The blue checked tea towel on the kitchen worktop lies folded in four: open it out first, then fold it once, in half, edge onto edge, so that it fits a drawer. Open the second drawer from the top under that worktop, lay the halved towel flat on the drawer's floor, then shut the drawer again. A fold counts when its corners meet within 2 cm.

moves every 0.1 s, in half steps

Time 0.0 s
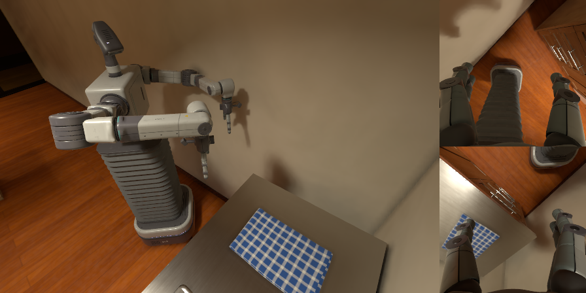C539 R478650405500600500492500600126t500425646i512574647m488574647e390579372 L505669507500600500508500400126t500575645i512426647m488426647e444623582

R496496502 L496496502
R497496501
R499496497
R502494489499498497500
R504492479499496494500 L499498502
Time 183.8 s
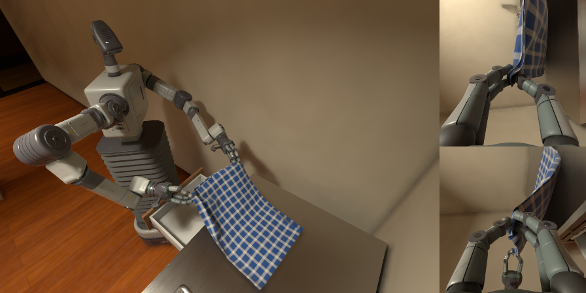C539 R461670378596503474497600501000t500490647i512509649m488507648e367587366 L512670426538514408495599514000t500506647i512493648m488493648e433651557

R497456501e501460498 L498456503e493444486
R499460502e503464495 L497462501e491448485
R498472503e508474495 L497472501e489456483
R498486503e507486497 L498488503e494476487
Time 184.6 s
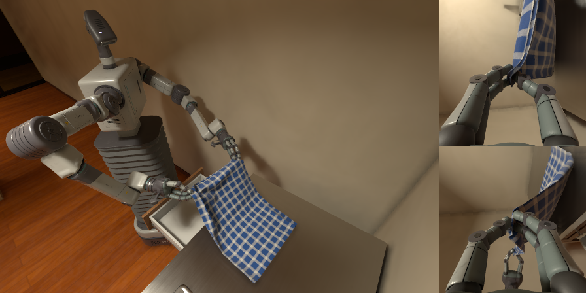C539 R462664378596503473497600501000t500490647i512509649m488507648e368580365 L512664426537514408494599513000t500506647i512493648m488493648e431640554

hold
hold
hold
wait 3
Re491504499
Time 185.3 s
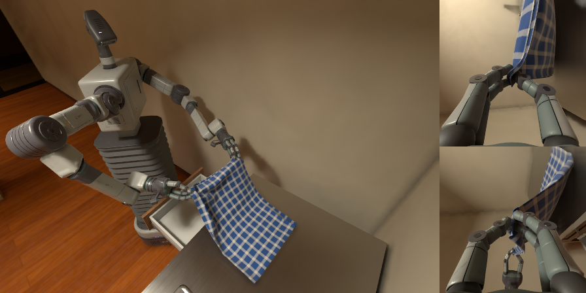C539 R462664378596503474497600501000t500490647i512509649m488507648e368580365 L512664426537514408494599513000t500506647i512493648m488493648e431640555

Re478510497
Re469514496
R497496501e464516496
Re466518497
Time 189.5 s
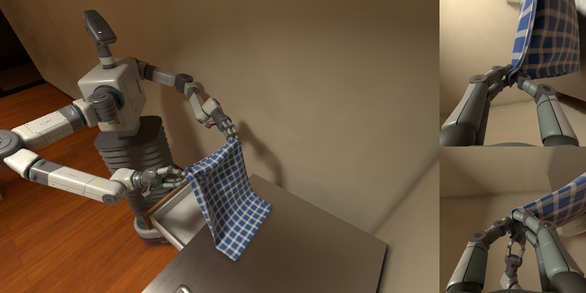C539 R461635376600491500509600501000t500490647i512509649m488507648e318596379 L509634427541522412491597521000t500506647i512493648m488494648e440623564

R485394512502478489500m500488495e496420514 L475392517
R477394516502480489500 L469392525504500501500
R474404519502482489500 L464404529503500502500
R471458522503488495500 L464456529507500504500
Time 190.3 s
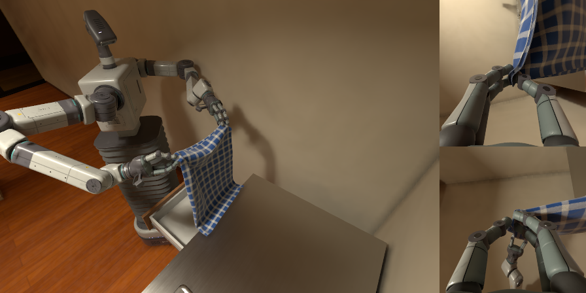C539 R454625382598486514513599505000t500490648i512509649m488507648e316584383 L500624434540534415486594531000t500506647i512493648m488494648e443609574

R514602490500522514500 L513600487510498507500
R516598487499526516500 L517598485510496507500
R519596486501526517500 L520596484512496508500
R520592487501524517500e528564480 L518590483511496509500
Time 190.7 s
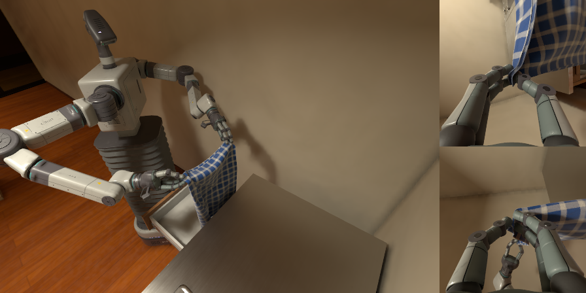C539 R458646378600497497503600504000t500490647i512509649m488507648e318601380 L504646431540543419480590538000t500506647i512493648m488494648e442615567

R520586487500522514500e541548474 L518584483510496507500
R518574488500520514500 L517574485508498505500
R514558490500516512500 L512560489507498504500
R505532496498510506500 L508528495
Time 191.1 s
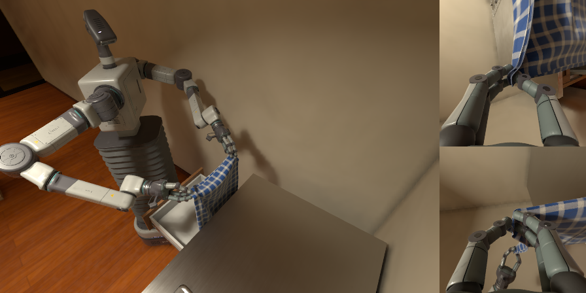C539 R462662375598506484494600505000t500491647i512509649m488507648e324611376 L508662427539549422475587543000t500506647i512493648m488494648e440617557

hold
L497496505
hold
hold
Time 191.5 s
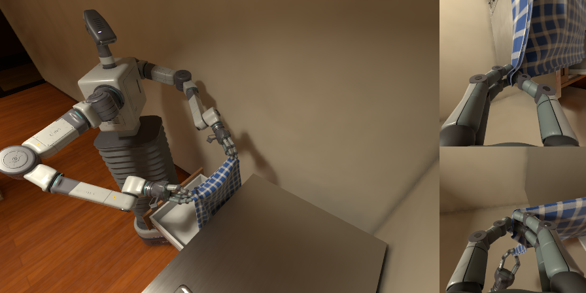C539 R462664375598507482494600504000t500491647i512509649m488507648e324612376 L508663427540550423475587543000t500506647i512493648m488494648e439618556

hold
hold
hold
hold
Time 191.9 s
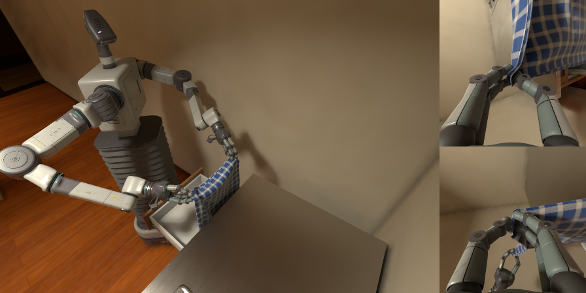C539 R463664374598507482493600504000t500491647i512509649m488507648e324612376 L508664427540550423475587543000t500506647i512493648m488494648e439618556

hold
hold
hold
hold
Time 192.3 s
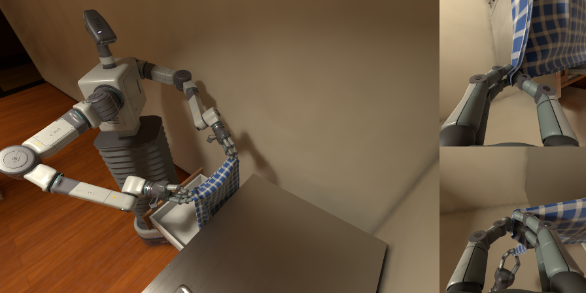C539 R463664374598507482494600504000t500491647i512509649m488507648e324612376 L508664427540550423475587543000t500506647i512493648m488494648e439618556

hold
hold
hold
hold
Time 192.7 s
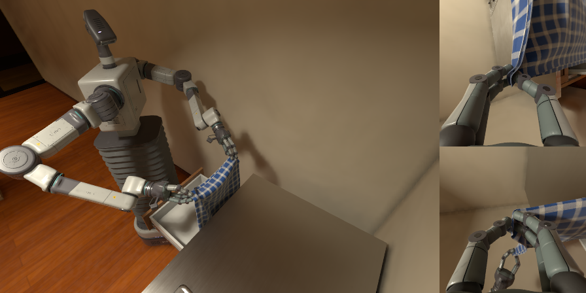C539 R463664374598507482494600504000t500491647i512509649m488507648e324612376 L508664427540550423475587543000t500506647i512493648m488494648e439618556

hold
hold
hold
hold
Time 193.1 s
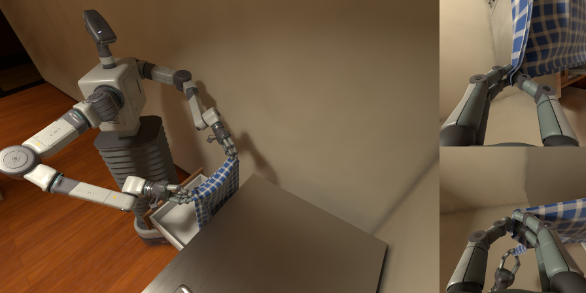C539 R463664374598507482494600504000t500491647i512509649m488507648e324612376 L508664427540550423475587543000t500506647i512493648m488494648e439618556

hold
hold
hold
hold
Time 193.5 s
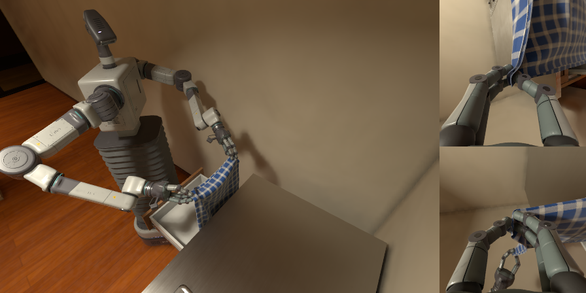C539 R463664374598507482494600504000t500491647i512509649m488507648e324612376 L508664427540550423475587543000t500506647i512493648m488494648e439618556

hold
hold
hold
hold
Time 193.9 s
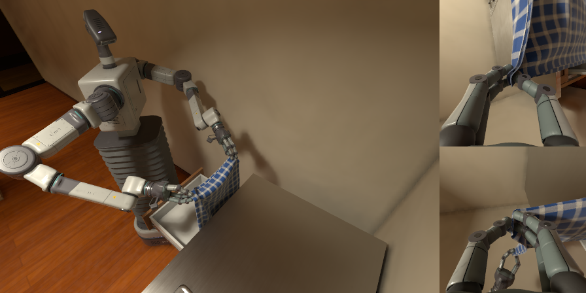C539 R463664374598507482494600504000t500491647i512509649m488507648e324612376 L508664427540550423475587543000t500506647i512493648m488494648e439618556

hold
hold
hold
hold
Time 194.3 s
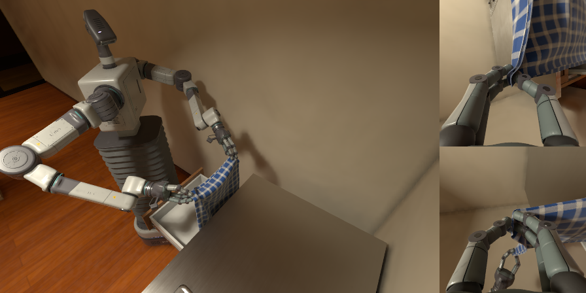C539 R463664374598507482494600504000t500491647i512509649m488507648e324612376 L508664427540550423475587543000t500506647i512493648m488494648e439618556

hold
hold
hold
hold
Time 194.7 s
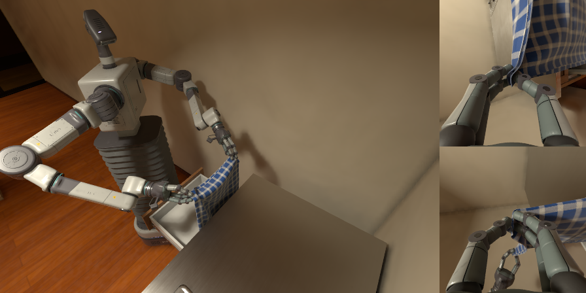C539 R463664374598507482494600504000t500491647i512509649m488507648e324612376 L508664427540550423475587543000t500506647i512493648m488494648e439618556

hold
hold
hold
hold
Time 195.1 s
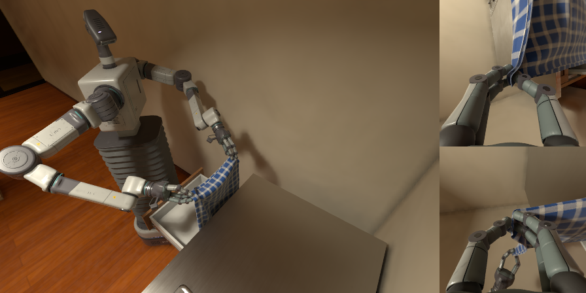C539 R463664374598507482494600504000t500491647i512509649m488507648e324612376 L508664427540550423475587543000t500506647i512493648m488494648e439618556

hold
hold
hold
hold
R488518511503500502500 L486518510501500503500
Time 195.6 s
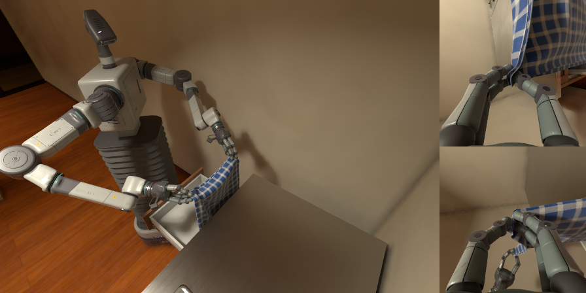C539 R462664374598507482494600504000t500491647i512509649m488507648e324612376 L508664427540550423475587543000t500506647i512493648m488494648e439618556

R477540521504500505500 L475540520504500505500e501514513
R462554532505500508500 L464558534507500507500
R455554540506502509500 L455554540508500510500
R446554546508502510500e498488499 L449554545510498514500
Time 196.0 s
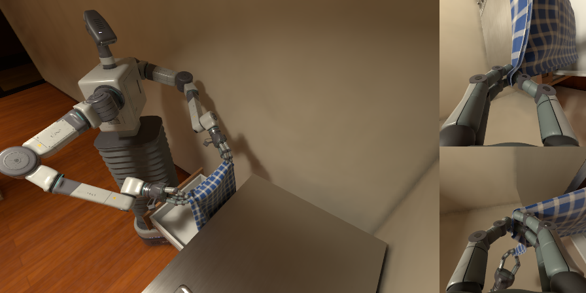C539 R455676381597514481488599509000t500491647i512509649m488507648e323613377 L501675434536556425469583547000t500506647i512493648m488494648e440622562

R445550548510500511500e532458473 L443550547512498515500
R444548549510500511500e581428450 L442548548513496513500
R444548549510500511500e608428444 L442550548513494516500
R444548549510500511500e613450455 L444548549515494517500
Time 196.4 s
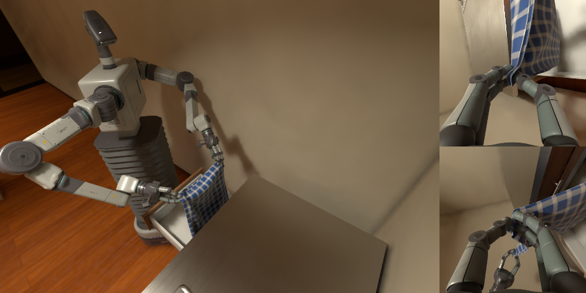C539 R444687391596522483480597515000t500491647i512509649m488507648e336602370 L489686443532566432459574553000t500506647i512493648m488494648e440626571

R441544550511500512500e602472469 L444544549515494517500
R441548550511502512500e593492475 L441546550516492515500
R442546548511502512500e589506481 L440546547516492515500
R445548548512502515500e584518488 L443550547516492515500
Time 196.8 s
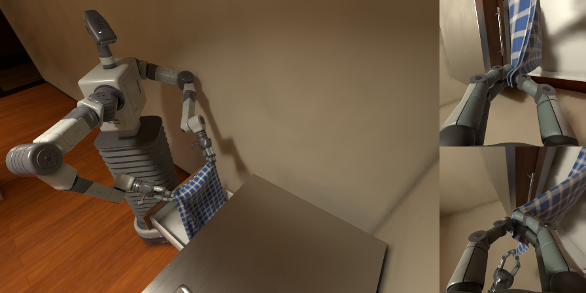C539 R432697401593532484472593524000t500491647i512509649m488508648e356599364 L478697453528576442449563558000t500506647i512493648m488494648e439627577

R448548547511502517500e574522493 L447548544515494514500
R448552547512502518500e574536496 L444554545516494515500
R449552545511500517500e568540499 L447552544517492514500
R447554544511502519500 L449554545516492513500
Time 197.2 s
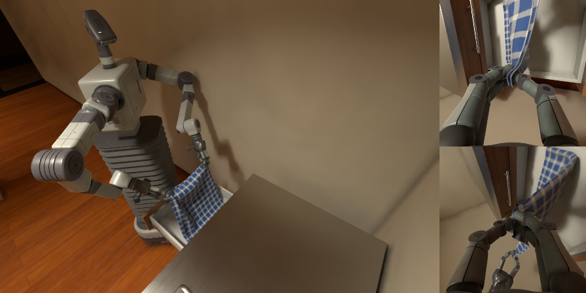C539 R421709410588545487461587531000t500491647i512509649m488508648e371605363 L467708462523585452440551562000t500506647i512493648m488494648e439629581

R449556545511502519500 L447556544512494510500
R452554545511502519500e532548509 L448556543512494510500
R450556544511502519500e522550510 L448558543512494510500
R448560543512502522500e512548510 L451558542511494509500
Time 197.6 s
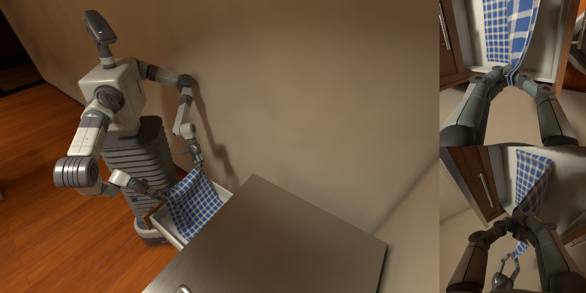C539 R411721419581557490450577539000t500491647i512509649m488508648e379616365 L457721471518590461434541563000t500506647i512493648m488494648e436634584

R451562542510502521500e508552513 L452560540509494508500
R456562538510504518500e505554515 L456562538508496505500
R456564538510504518500e500558519 L456566538505498503500
R459564538509504515500e500556519 L459566538503500502500
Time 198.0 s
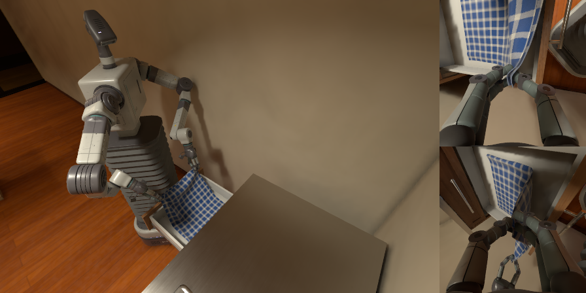C539 R402735427573568492442568545000t500491647i512509649m488508648e380627368 L448735479515593465431535563000t500506647i512493648m488494648e433641587

R462560532507504514500e503552521 L462562532502498504500
R467552529507504514500 L467554529
R474540521505502510500 L473540523
R485522512503502507500 L486522515
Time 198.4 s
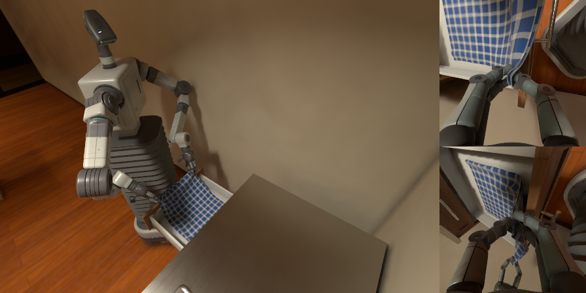C539 R396746432567574494438561550000t500491647i512509649m488508648e381637372 L442745484514593466429533563000t500506647i512493648m488494648e429647589

hold
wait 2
L497496501
hold
L497496501
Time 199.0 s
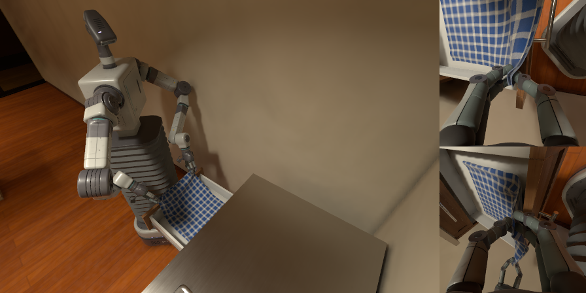C539 R396746432566575494437560550000t500491647i512509649m488508648e381637372 L441746485514593466429533563000t500506647i512493648m488494648e428648590

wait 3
R498496503t500513494i500488495m500490495
R498494503t500502496i500498496m500500497
R496494502t500489498i500510498m500511498
R496494502t500485499i500514498m500515499
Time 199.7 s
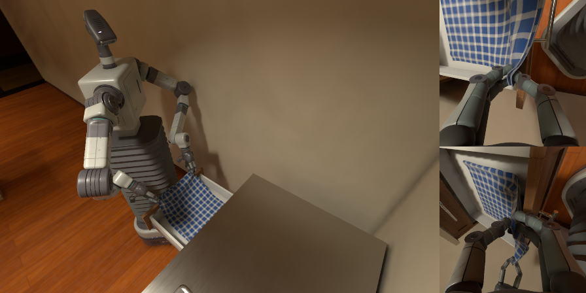C539 R396746432566575494437560550010t500486645i512513647m488513646e381637372 L441746484514593466429533563000t500506647i512493648m488494648e428648590

R496494502t500485500i500514500m500514500
R496494502t500493500i500507500m500508500
R496494502m500503500
R495492504
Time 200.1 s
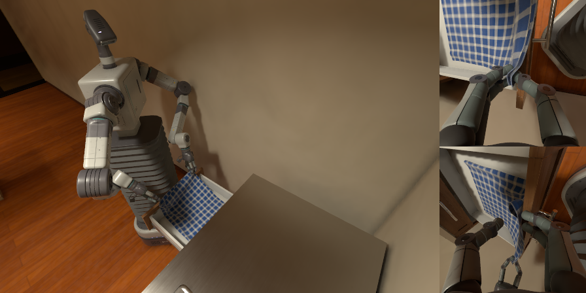C539 R395745433566575494437560550030t500476645i512523647m488523647e381637372 L441746484514593466429533563000t500506647i512493648m488494648e428648590

R491482503
R484474502
R481470500
R482470502
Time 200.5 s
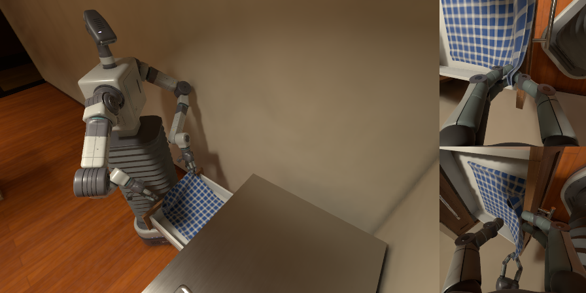C539 R393740433566575494437560550030t500476645i512523647m488523647e380635371 L441746484514593466429533563000t500506647i512493648m488494648e428648590

R482468502
R483470501
R490480501
R496492502
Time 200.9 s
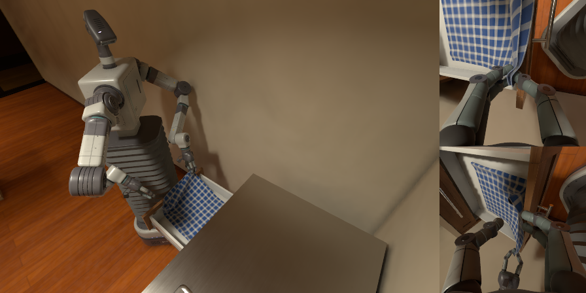C539 R390736433566575494437560550030t500476645i512523647m488523647e378632369 L441746484514593466429533563000t500506647i512493648m488494648e428648590

hold
hold
hold
hold
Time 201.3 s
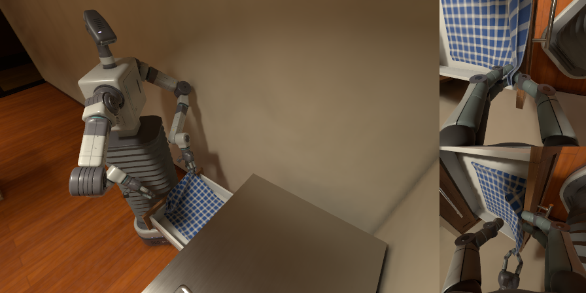C539 R390736433566575494437560550030t500476645i512523647m488523647e378632369 L441746484514593466429533563000t500506647i512493648m488494648e428648590

hold
hold
hold
hold
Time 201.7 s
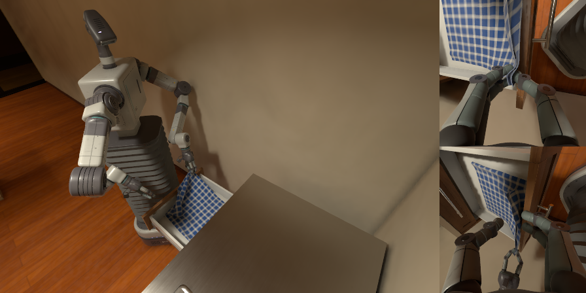C539 R390736433566575494437560550030t500476645i512523647m488523647e378632369 L441746484514593466429533563000t500506647i512493648m488494648e428648590

hold
hold
hold
hold
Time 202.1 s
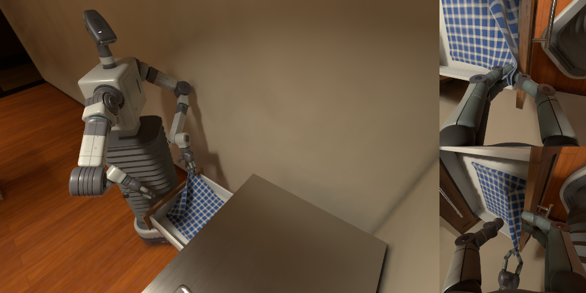C539 R390736433566575494437560550030t500476645i512523647m488523647e378632369 L441746484514593466429533563000t500506647i512493648m488494648e428648590

hold
hold
hold
R520488494507514497500t500496500i500504500m500503500
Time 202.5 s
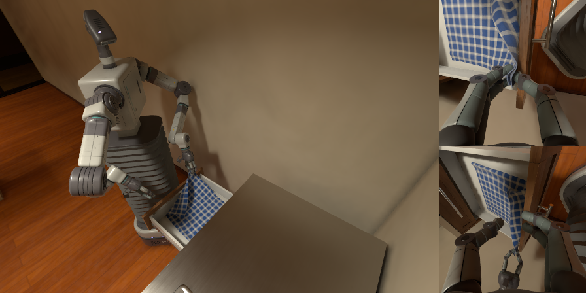C539 R391736433566575494438560551030t500476645i512523647m488523647e378632369 L441746484514593466429533563000t500506647i512493648m488494648e428648590

R543480485514528497500t500491500i500509500m500509500
R558476481518534495500t500486500i500514500m500514500
R560478482518534495500t500483500i500517500m500517500
R560482482517534497500t500483500i500517500m500517500
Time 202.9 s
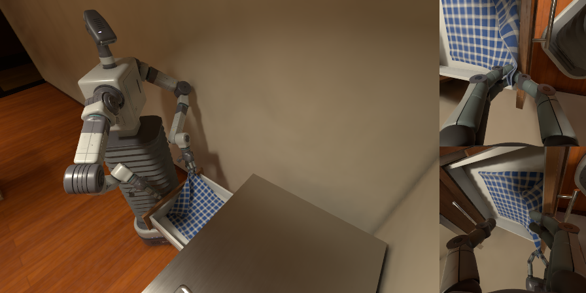C539 R402732428566574487454554571062t500460646i512539647m488539647e379627368 L441746484514593466429533563000t500506647i512493648m488494648e428648590

R559488483517534497500
R558494485518534495500
R555498486519534496500
R552502486519534496500
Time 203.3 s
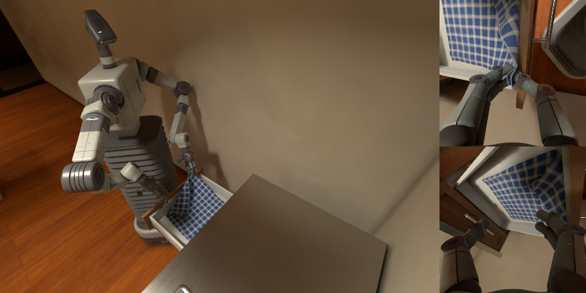C539 R414731425564575481474544586079t500451645i512547647m488547647e380624367 L441746484514593466429533563000t500506647i512493648m488494648e428648590

R550506490518534495500
R549510491518534495500i500501500
R549512491517534497500
R550514490517534497500
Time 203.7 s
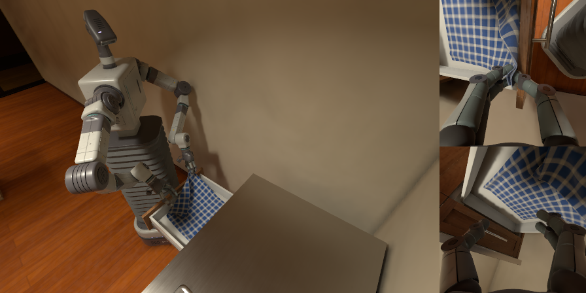C539 R425734422561576475498533594080t500451645i512548647m488547647e382625368 L441746484514593466429533563000t500506647i512493648m488494648e428648590

R552516491518534495500e522512507
R553518489519534496500
R552516491519532496500
R550518490518534495500
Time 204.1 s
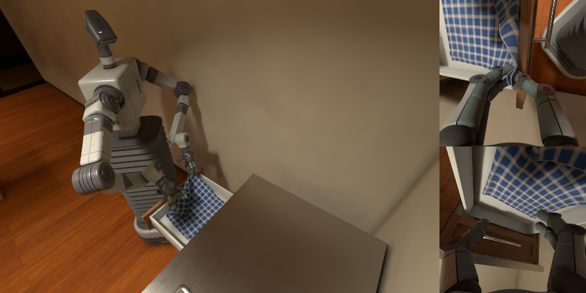C539 R436738420556578472522519596080t500451645i512548647m488547647e385628369 L441746484514593466429533563000t500506647i512493648m488494648e428648590

R552518491518534495500
R551518488517532497500
R553522489519532496500
R555528486517532497500
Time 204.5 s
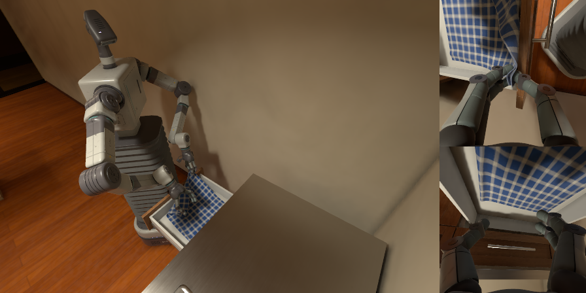C539 R447743417552580469544506589080t500451645i512548647m488547647e389631371 L441746484514593466429533563000t500506647i512493648m488494648e428648590

R563536484515532495500
R573546481510530495500
R576556478510526495500
R577560477508526495500e538544537
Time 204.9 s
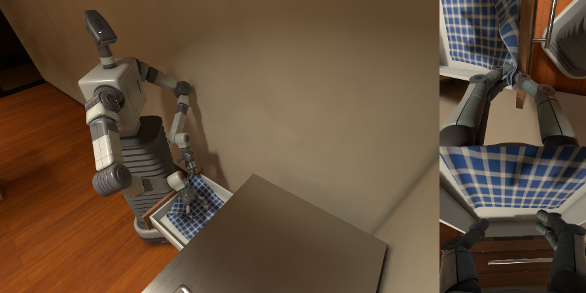C539 R462754412547581465562498578080t500451645i512548647m488547647e394639376 L441746484514593466429533563000t500506647i512493648m488494648e428648590

R570556477508524495500e539542540
R560548482507520497500
R546538485507516497500
R526520493
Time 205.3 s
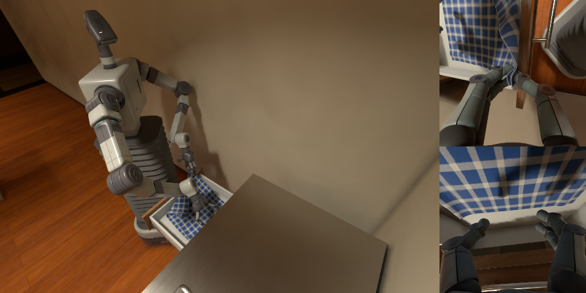C539 R474764408544582463572493569080t500451645i512548647m488548647e400647384 L442746484514593466429533563000t500506647i512493648m488494648e428648590

hold
hold
hold
R531504515498500499500
R562510529497500498500
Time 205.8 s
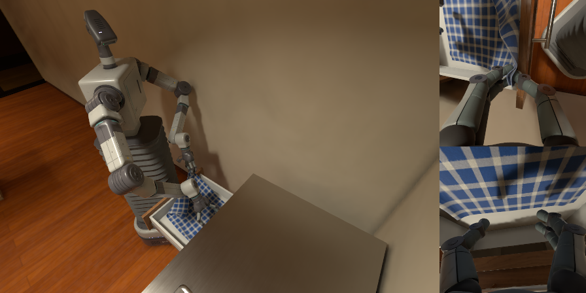C539 R476765409544582463572493569080t500451645i512548647m488547647e402649386 L441746484514593466429533563000t500506647i512493648m488494648e428648590

R580514538
R579514537497500498500
R575514535498500496500e543530566
R572518533498500496500e542528571
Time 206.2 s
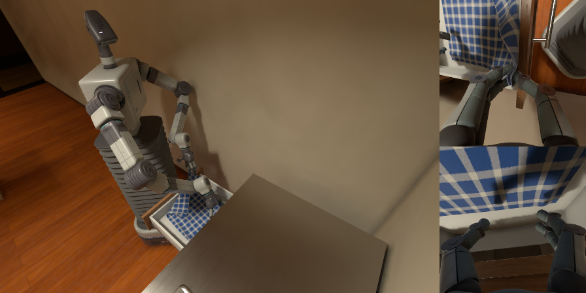C539 R493769416545580461572493569080t500451645i512548647m488548647e410656398 L442746485514593466429533563000t500506647i512493648m488494648e428648590

R560522522498500496500
R542528516
R527524506498500499500
R517522504499500497500
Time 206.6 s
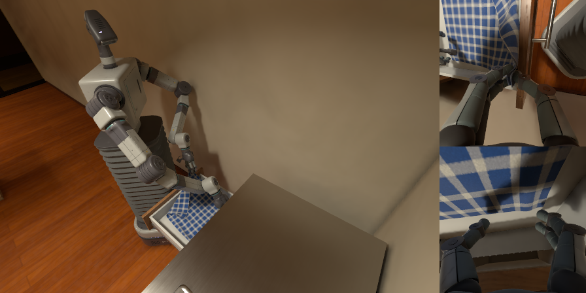C539 R504775420546579460572493569080t500451645i512548647m488548647e416661411 L441746484514593466429533563000t500506647i512493648m488494648e428648590

R504520501
R499514502
R498506503
R497500501
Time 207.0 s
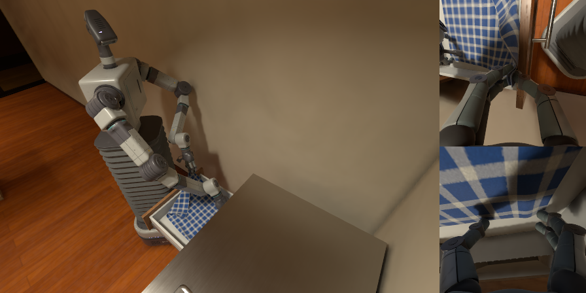C539 R504778420547579460572492569080t500451645i512548647m488548647e416664415 L441746484514593466429533563000t500506647i512493648m488494648e428648590

hold
hold
R496500499t500505500i500495500m500495500
R494500498
R493500496500502500500m500495500
